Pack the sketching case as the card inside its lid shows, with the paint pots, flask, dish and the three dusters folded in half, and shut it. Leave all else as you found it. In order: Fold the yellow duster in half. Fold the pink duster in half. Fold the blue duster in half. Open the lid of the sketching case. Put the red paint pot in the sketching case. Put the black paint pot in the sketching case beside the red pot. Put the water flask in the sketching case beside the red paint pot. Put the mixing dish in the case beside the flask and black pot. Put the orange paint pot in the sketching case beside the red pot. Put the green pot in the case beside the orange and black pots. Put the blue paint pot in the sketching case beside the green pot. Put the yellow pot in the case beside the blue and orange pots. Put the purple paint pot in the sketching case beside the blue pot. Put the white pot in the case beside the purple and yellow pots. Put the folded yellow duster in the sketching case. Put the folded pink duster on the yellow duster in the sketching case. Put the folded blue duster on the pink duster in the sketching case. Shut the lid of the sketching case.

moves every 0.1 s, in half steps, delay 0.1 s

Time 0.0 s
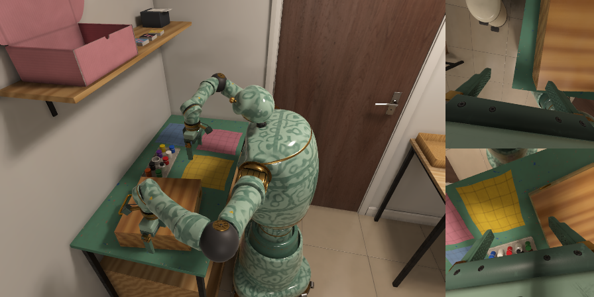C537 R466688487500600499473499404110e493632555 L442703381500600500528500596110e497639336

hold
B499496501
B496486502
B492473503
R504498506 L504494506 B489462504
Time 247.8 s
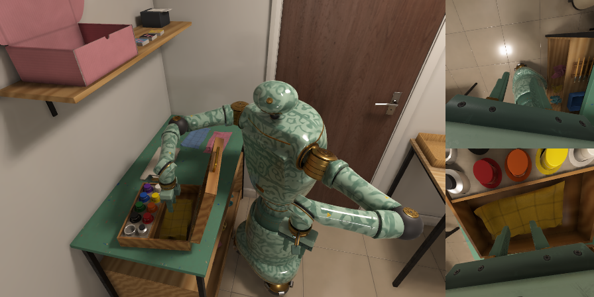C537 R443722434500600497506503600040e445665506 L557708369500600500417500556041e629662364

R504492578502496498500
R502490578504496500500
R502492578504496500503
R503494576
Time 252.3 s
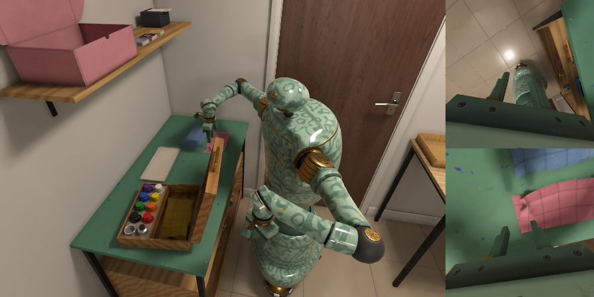C537 R478723559500600501527499596046e525663614 L530708379500600500445500583041e594662347

R504540502506500500500
R504540502
R506538502504500498500
R506536502504500498503
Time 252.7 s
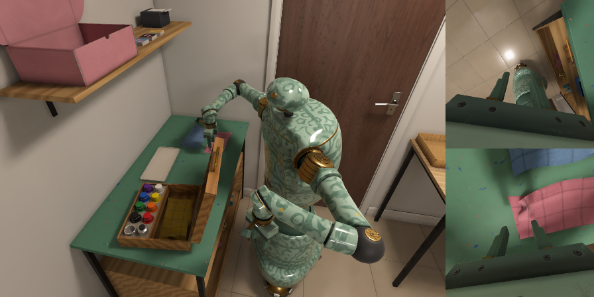C537 R479732559501600504527496596046e523665613 L530708379500600500445500583041e594662347

R504540502504500500500
R504546502
R502538502
R500522502
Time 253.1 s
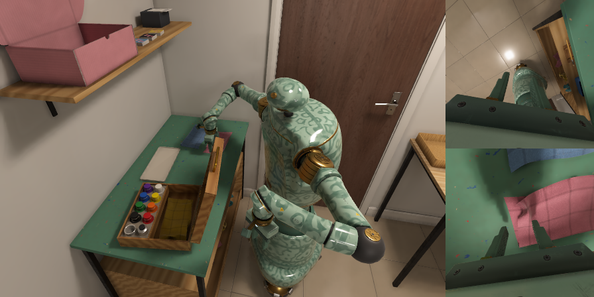C537 R480741559502600507527493596049e521667612 L530708379500600500445500583041e594662347

R500510500
hold
R502500500
hold
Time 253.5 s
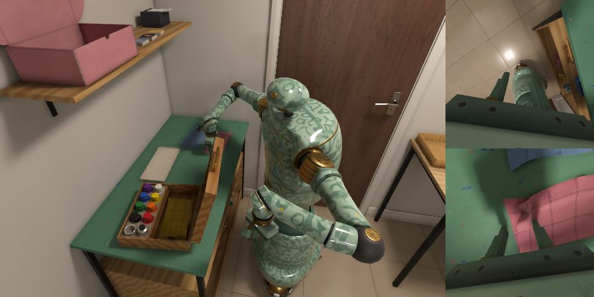C537 R480745560502600507527493596049e520668611 L530708379500600500445500583041e594662347

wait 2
R500500500
R500502500
R500506500
R502506502
R502506502
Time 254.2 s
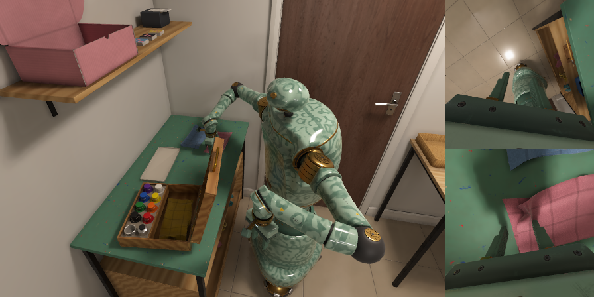C537 R480745560502600507527493596049e520668611 L530708379500600500445500583041e594662347

R500506500
hold
R500506502
hold
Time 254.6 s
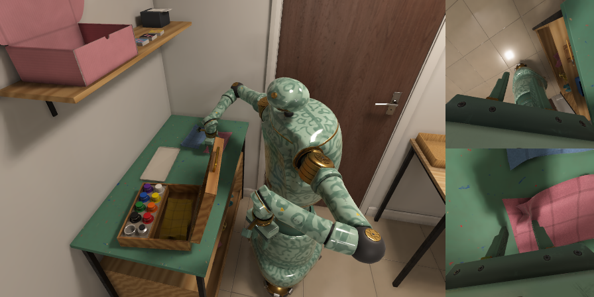C537 R480746560502600506527494596048e520668611 L530708379500600500445500583041e594662347

hold
R502506504502500500494
R503508508502500500488
R503506510
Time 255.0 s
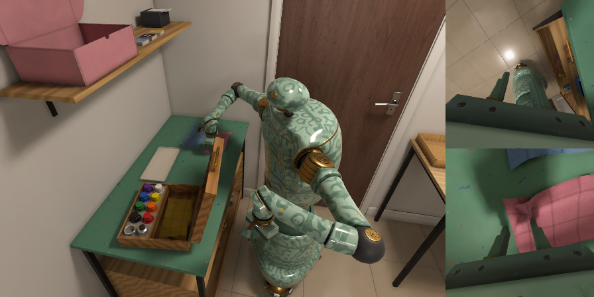C537 R480746559501600506526494596037e520668612 L530709379500600500445500583041e594662347

R505506512502502498493
R505506514
R505506514504500498492
R505506514506500498500
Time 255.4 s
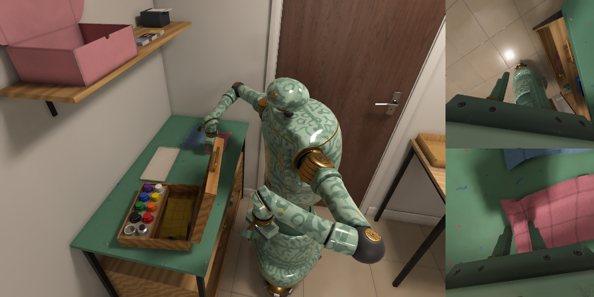C537 R480746561501600506527494596025e522668612 L530709379500600500445500583041e594662347

R505506514506502498492
R505506514506502498500
R505506514508500497493
R505506514508500497500
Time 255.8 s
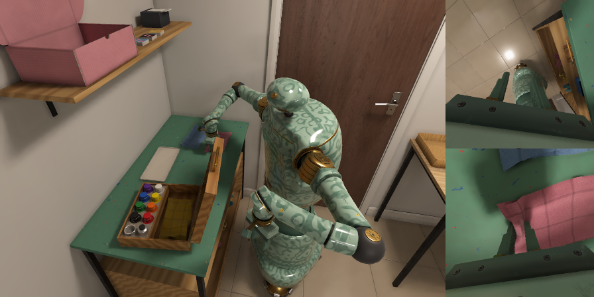C537 R481746562502600508527492596014e522668612 L530709379500600500445500583041e594662347

R503506514510502497494
R505506514512502495500
R503504512512500495500
R503506512
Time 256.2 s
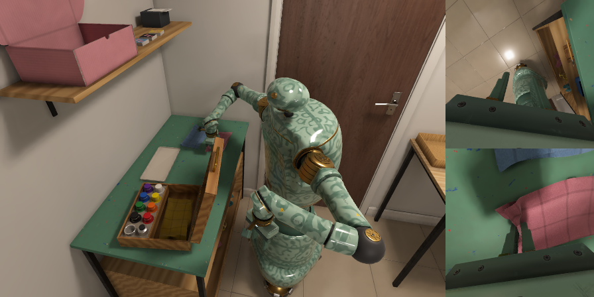C537 R481746563504599514526486595008e520668612 L530709379500600500445500583041e594662347

hold
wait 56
R503506508
R503504508
hold
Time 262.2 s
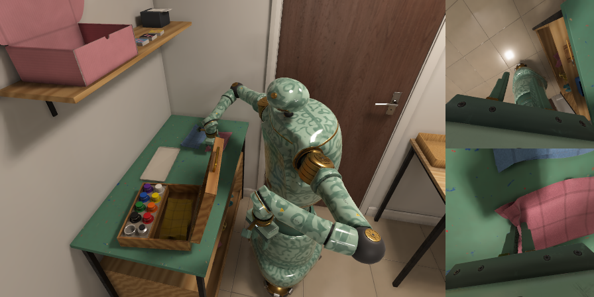C537 R481746564504599515526484595008e520669611 L530709379500600500445500583041e594662347

R502502506
hold
hold
hold
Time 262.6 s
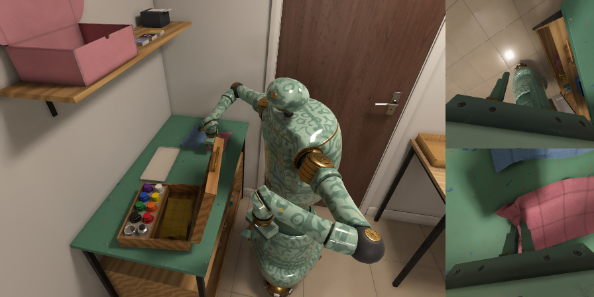C537 R481746565504599516526483595008e520669611 L530708379500600500445500583041e594662347

R500500500500500500500
hold
R500500500500500500495
hold
R500500502500500500504
hold
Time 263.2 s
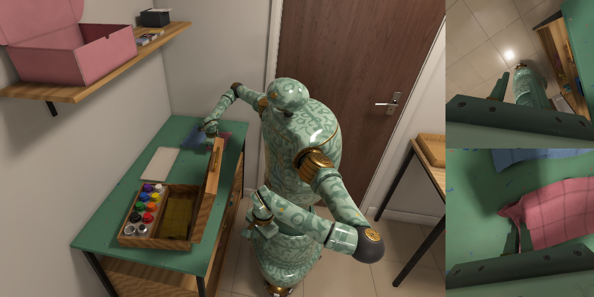C537 R481746564504599516526484595005e520669611 L530708379500600500445500583041e594662347

hold
hold
R502500500500500500495
hold
hold
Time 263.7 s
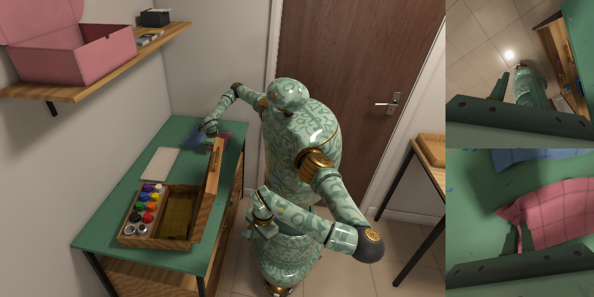C537 R481746565504599516526484595005e520668611 L530708379500600500445500583041e594662347

hold
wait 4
R500488502500502500500
R498476502
R498462500496502502500
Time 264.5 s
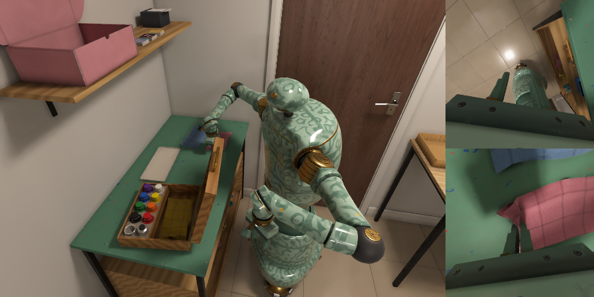C537 R481744565504599516527484595005e520668611 L530708379500600500445500583041e594662347

R498452498492500503500
R498446496492500501500
R498446496494502500500
R496446494492502503500
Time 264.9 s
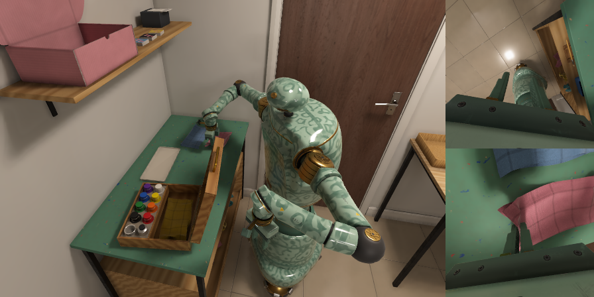C537 R481734564503599511527489596005e524666613 L530708379500600500445500583041e594662347

R495448492490504503500
R495450492492504503500
R495448490492506503500
R495448488490506503500
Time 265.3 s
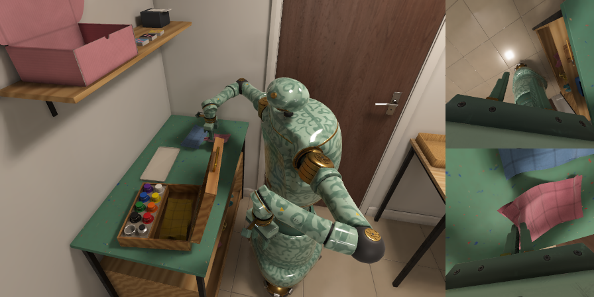C537 R480722563501600505530495595005e527664615 L530708379500600500445500583041e594662347

R495448488490506503500
R495448488490506503500
R495448488490504503500
R495448486490504503500
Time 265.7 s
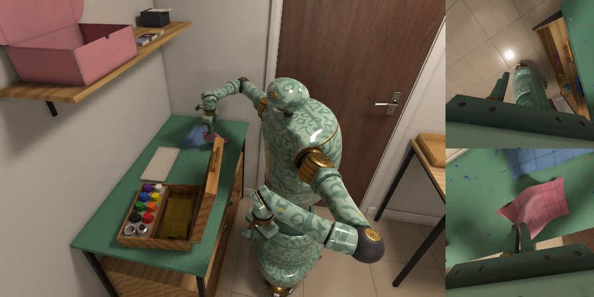C537 R479711560499600498534503594005e528662615 L530708379500600500445500583041e594662347

R497448486490506503500
R501450486492508503500
R503450484492508505500
R507450481490508505500
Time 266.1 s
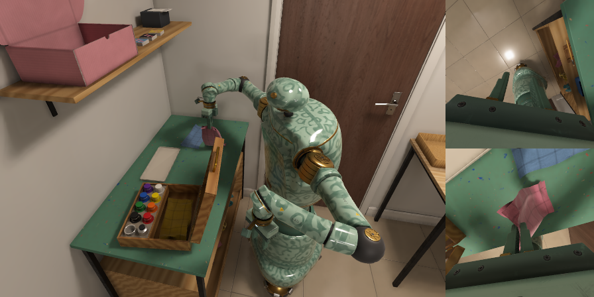C537 R479700557496600491538509592005e528661615 L530708379500600500445500583041e594662347

R509450479490508505500
R511452479490510505500
R511452479490510505500
R511450479490510505500
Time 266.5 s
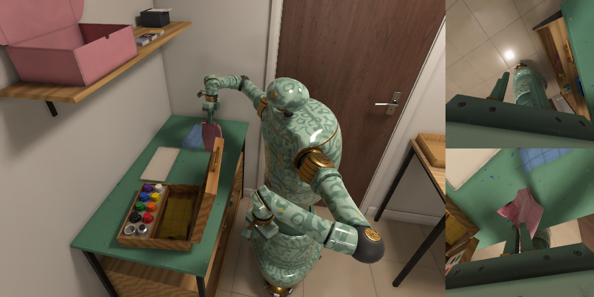C537 R480689553491598485544518588005e528659615 L530708379500600500445500583041e594662347

R513452479490510505500
R513452479490510505500
R513452479492508503500
R509462483494506502500
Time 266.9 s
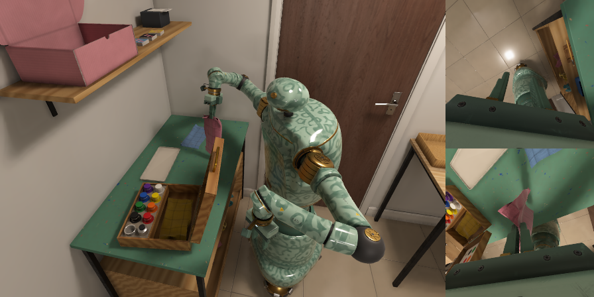C537 R483678548486597479550525583005e527658614 L530708379500600500445500583041e594662347

R505476490494506502500
R504486496
hold
hold
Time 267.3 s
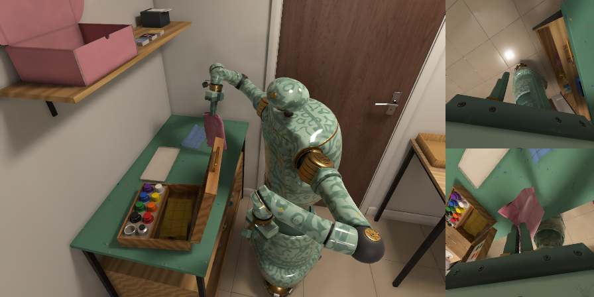C537 R484674546485596476552528581005e525656614 L530708379500600500445500583041e594662347

hold
hold
hold
hold
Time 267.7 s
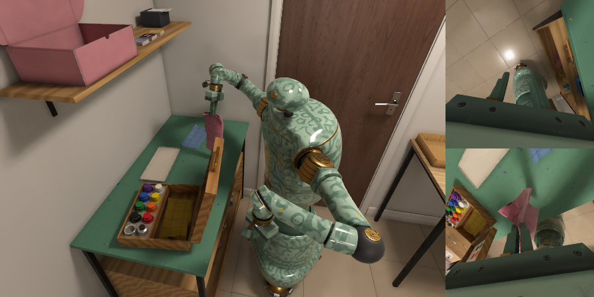C537 R484674546485596476552528581005e525656614 L530708379500600500445500583041e594662347

hold
hold
hold
hold
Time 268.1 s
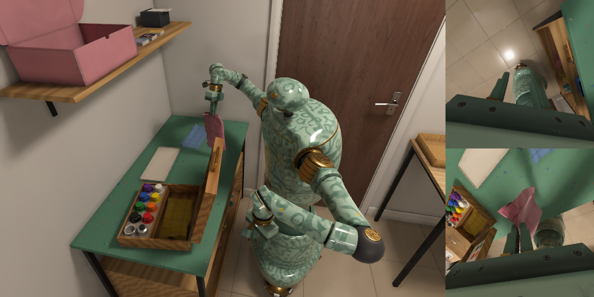C537 R484674546485596476552528581005e525656614 L530708379500600500445500583041e594662347

hold
hold
hold
hold
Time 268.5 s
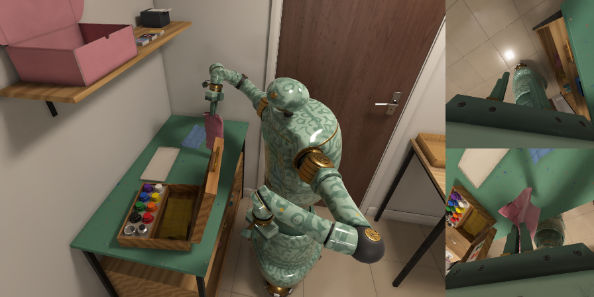C537 R484674546485596476552528581005e525656614 L530708379500600500445500583041e594662347

hold
hold
hold
hold
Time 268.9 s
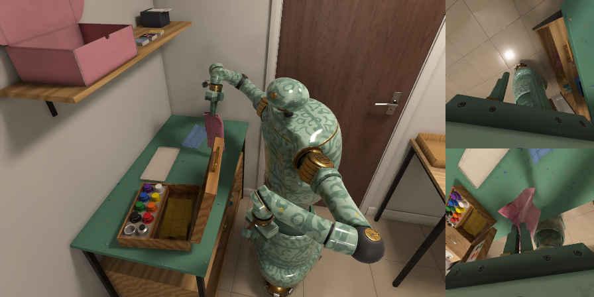C537 R484674546485596476552528581005e525656614 L530708379500600500445500583041e594662347

hold
hold
hold
hold
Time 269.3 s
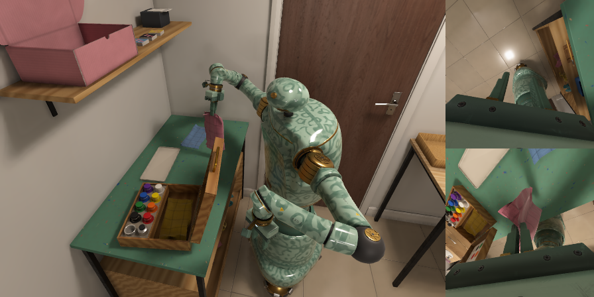C537 R484674546485596476552528581005e525656614 L530708379500600500445500583041e594662347

hold
hold
hold
hold
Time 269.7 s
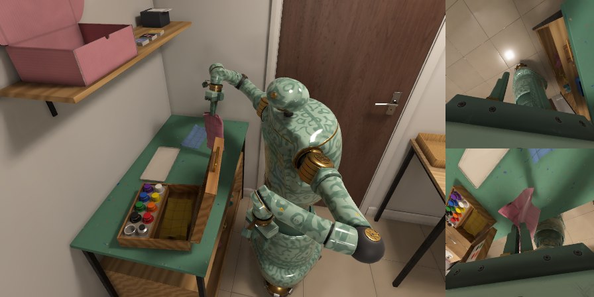C537 R484674546485596476552528581005e525656614 L530708379500600500445500583041e594662347

hold
hold
hold
hold
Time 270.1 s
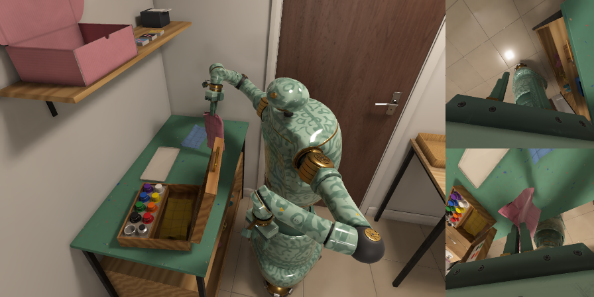C537 R484674546485596476552528581005e525656614 L530708379500600500445500583041e594662347

hold
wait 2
B500500501
B502498508
B506496522
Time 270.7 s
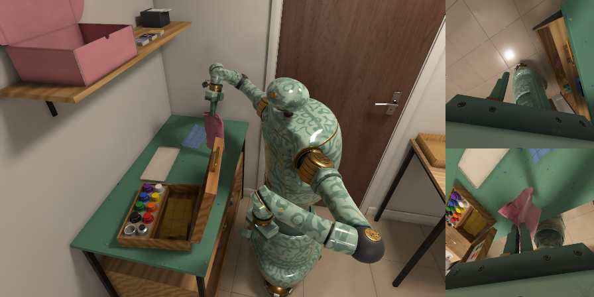C537 R484674546485596476552528581005e525656614 L530708379500600500444500583041e594662347

B511494538
B515492552
B518490562
B519489567
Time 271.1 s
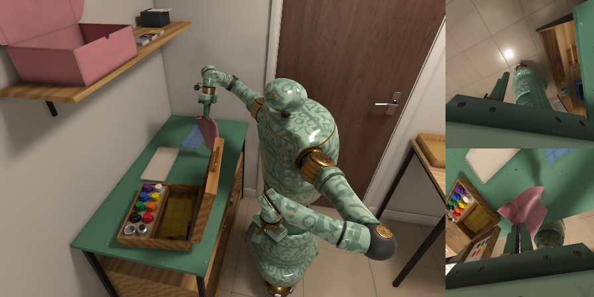C537 R474674536487596475543528586005e507656607 L537708374500600500436500577041e604662349

B520489570
B519490567
B517491559
B514492550
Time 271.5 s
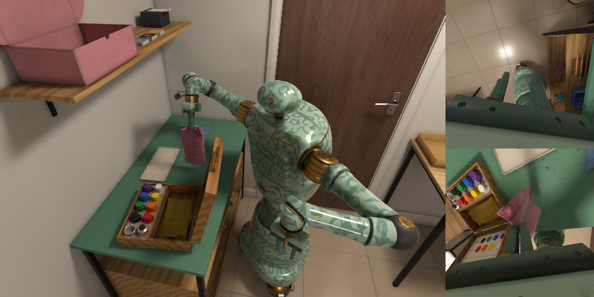C537 R457674513493596473525528593005e476656590 L552708367500600500422500562041e623662356

B510494536
B506496520
hold
hold
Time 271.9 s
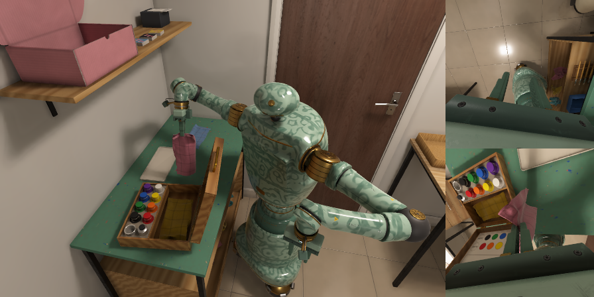C537 R450674499496596472514528595005e460656577 L561708365500600500415500553041e633662362

hold
hold
hold
hold
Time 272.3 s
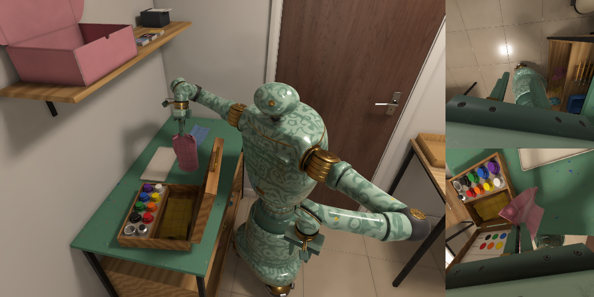C537 R450674499496596472514528595005e460656577 L561708365500600500415500553041e633662362

hold
hold
hold
hold
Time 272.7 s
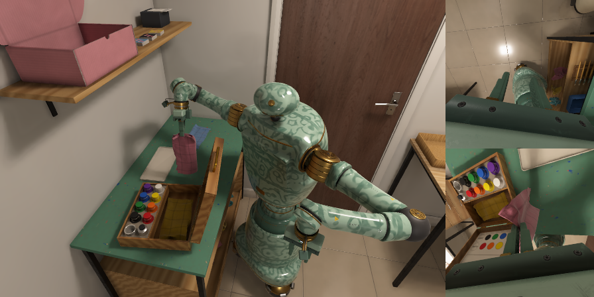C537 R450674499496596472514528595005e460656577 L561708365500600500415500553041e633662362

hold
hold
hold
hold
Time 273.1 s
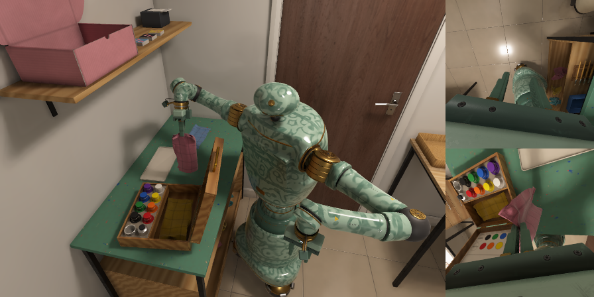C537 R450674499496596472514528595005e460656577 L561708365500600500415500553041e633662362

hold
hold
hold
hold
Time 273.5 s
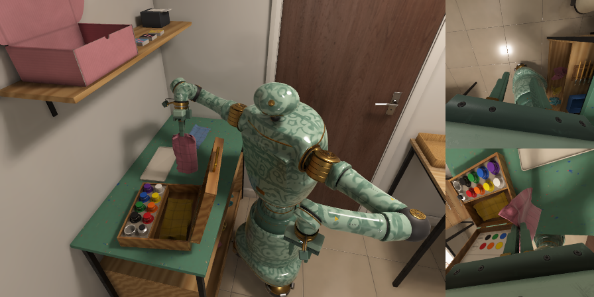C537 R450674499496596472514528595005e460656577 L561708365500600500415500553041e633662362

hold
hold
hold
hold
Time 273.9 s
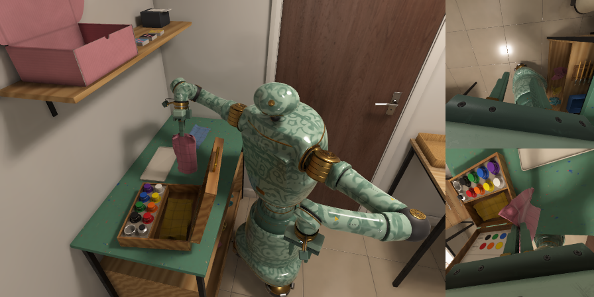C537 R450674499496596472514528595005e460656577 L561708365500600500415500553041e633662362

hold
hold
hold
hold
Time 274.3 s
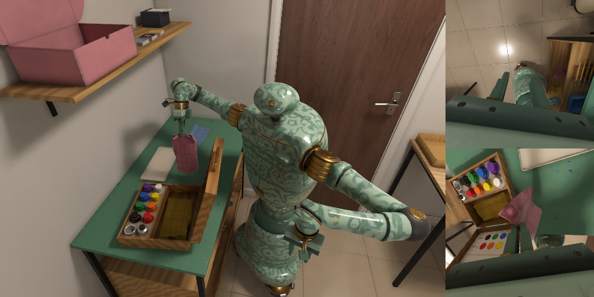C537 R450674499496596472514528595005e460656577 L561708365500600500415500553041e633662362

hold
hold
hold
hold
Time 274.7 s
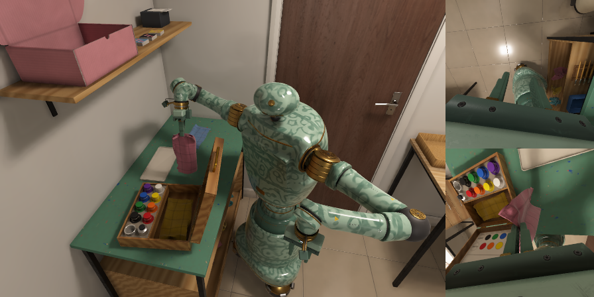C537 R450674499496596472514528595005e460656577 L561708365500600500415500553041e633662362

hold
hold
hold
hold
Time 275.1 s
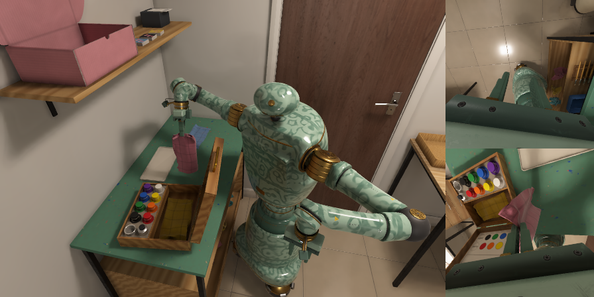C537 R450674499496596472514528595005e460656577 L561708365500600500415500553041e633662362

hold
hold
hold
hold
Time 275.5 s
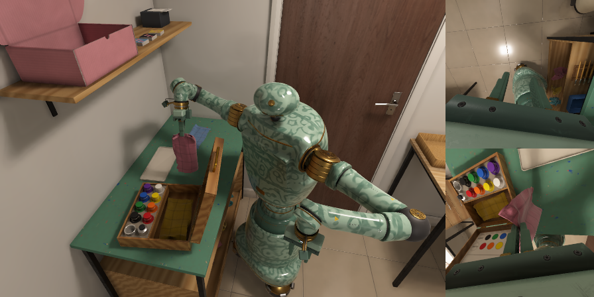C537 R450674499496596472514528595005e460656577 L561708365500600500415500553041e633662362

hold
hold
R499498492
R499498480
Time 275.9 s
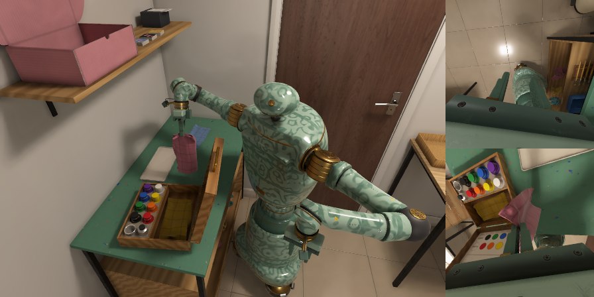C537 R450674499496596472514528595005e460656577 L561708365500600500415500553041e633662362

R498498470
R497498464498502500500
R497496462
R497496462
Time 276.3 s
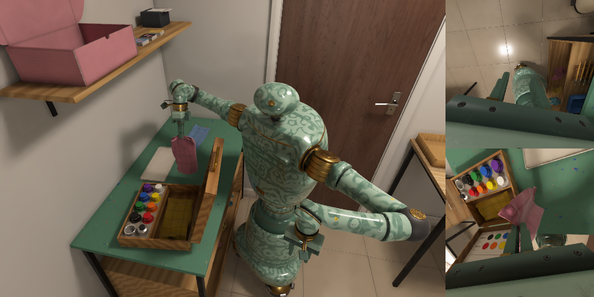C537 R450673493496596472515528595005e456655572 L561708365500600500415500553041e633662362

R499498460498502502500
R499498460
R497496462
R497496462
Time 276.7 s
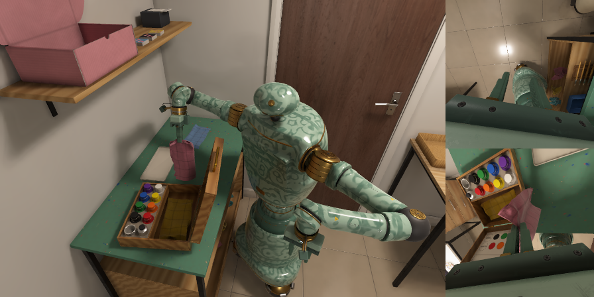C537 R450673484495596471516529594005e451654565 L561708365500600500415500553041e633662362

R497496460498502500500
R497496460
R497498462
R497498462
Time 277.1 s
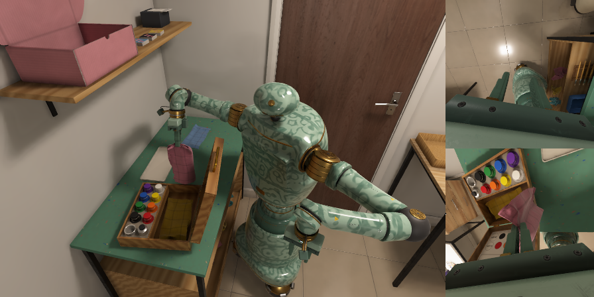C537 R449672476495595471517530594005e447652556 L561708365500600500415500553041e633662362

R499498462498502500500
R499496462
R497496462
R497496462
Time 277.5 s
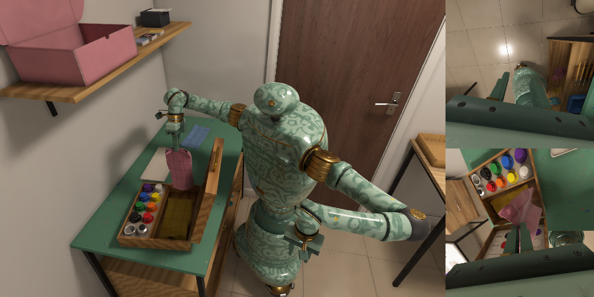C537 R448672467495595470518530594005e444651548 L561708365500600500415500553041e633662362

R498498470498502502500
R499498480
hold
hold
